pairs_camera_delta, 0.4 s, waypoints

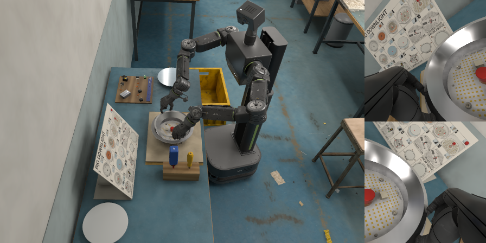R -94 -58 1830, -5 67 74, -93 23 -27, 20, tips 9 16 104, 12 62 105, 5 36 61, -9 34 54, -18 33 49. L -19 84 1703, -5 68 73, 93 -24 28, 20, tips 10 -17 104, 12 -62 105, 5 -37 61, -8 -34 55, -18 -33 49. Base. Camera 1410, 5 -68 -74

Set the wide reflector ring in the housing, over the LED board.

R: position x=+2 y=+4 z=+1 rotation rx=-0.1 ry=-0.2 rz=-0.2 grip=-2 thumb thumb_x=+4 thumb_y=+1 thumb_z=+0 index index_x=+1 index_y=-1 index_z=+0 middle middle_x=+0 middle_y=+0 middle_z=+0 ring ring_x=+0 ring_y=+0 ring_z=+0 little little_x=+0 little_y=+0 little_z=+1 | L: position x=+0 y=+0 z=+5 rotation rx=+0.1 ry=+0.2 rz=+0.4 grip=-2 thumb thumb_x=+3 thumb_y=-1 thumb_z=+0 index index_x=+1 index_y=+2 index_z=+0 middle middle_x=+0 middle_y=+0 middle_z=+1 ring ring_x=+0 ring_y=+0 ring_z=+0 little little_x=+0 little_y=+0 little_z=+1 | base forward=+0 left=+0 turn_left=+0.0
